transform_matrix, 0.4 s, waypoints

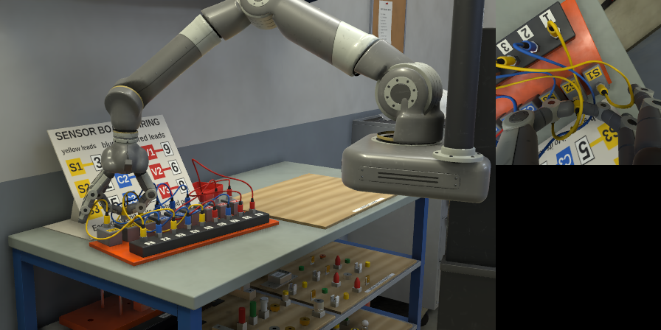R 715 106 76, 5 3 -100, 82 57 6, 7, tips 0 -18 158, 30 96 175, 0 13 160, -30 96 176. Base. Camera -159 1385 506, 38 -90 -20, -92 -39 1
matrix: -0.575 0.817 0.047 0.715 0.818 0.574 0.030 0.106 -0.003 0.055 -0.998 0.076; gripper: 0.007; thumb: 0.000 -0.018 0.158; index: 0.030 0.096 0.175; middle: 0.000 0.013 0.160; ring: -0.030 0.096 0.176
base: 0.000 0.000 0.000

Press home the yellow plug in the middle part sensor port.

matrix: -0.568 0.822 0.045 0.721 0.823 0.567 0.028 0.113 -0.002 0.053 -0.999 0.076; gripper: 0.000; thumb: 0.000 -0.005 0.151; middle: 0.000 -0.007 0.148
